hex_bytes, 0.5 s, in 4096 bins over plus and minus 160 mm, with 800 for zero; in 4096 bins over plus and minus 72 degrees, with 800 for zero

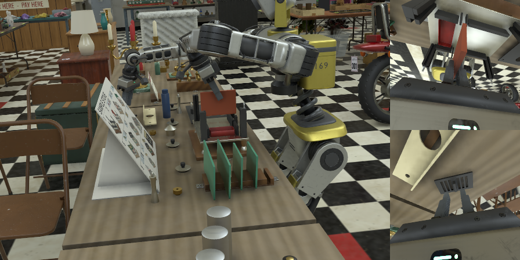R -326 525 1983, -24 97 11, -41 0 -91, 26. L 59 409 1586, 42 91 5, -11 0 99, 8. Base. Camera 596, -2 32 95, 100 6 0

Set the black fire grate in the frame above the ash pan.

8048109E980F7F780AC3E8467FD8AD80D806809FFF800800800
